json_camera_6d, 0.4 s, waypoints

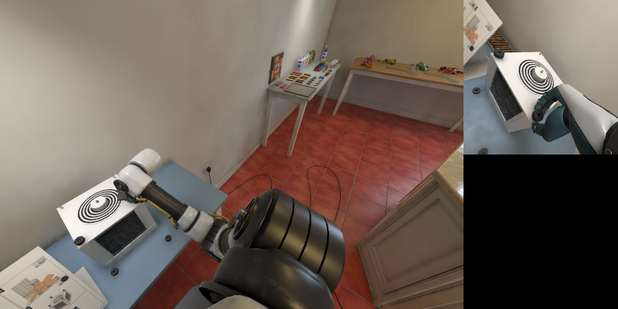R -357 165 663, 0 74 67, -98 -15 16, 21, tips 15 27 124, 24 63 126, 7 63 126, -10 43 56, -22 41 51. Base. Head -64 42. Camera 795, 0 -74 -67
{"arm": {"position": [-0.357, 0.165, 0.663], "rotation": [-0.217, 0.657, -0.722, -0.976, -0.149, 0.158], "gripper": 0.021, "thumb": [0.015, 0.027, 0.124], "index": [0.024, 0.063, 0.126], "middle": [0.007, 0.063, 0.126], "ring": [-0.010, 0.043, 0.056], "little": [-0.022, 0.041, 0.051]}, "base": [0.000, 0.000, 0.000], "head": [-1.115, 0.734]}

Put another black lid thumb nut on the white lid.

{"arm": {"position": [-0.348, 0.166, 0.664], "rotation": [0.085, 0.672, -0.736, -0.996, 0.057, -0.062], "gripper": 0.075, "thumb": [0.015, 0.003, 0.124], "index": [0.023, 0.095, 0.124], "middle": [0.006, 0.095, 0.124], "ring": [-0.010, 0.041, 0.061], "little": [-0.021, 0.040, 0.056]}, "base": [0.000, 0.000, 0.000], "head": [-1.113, 0.733]}
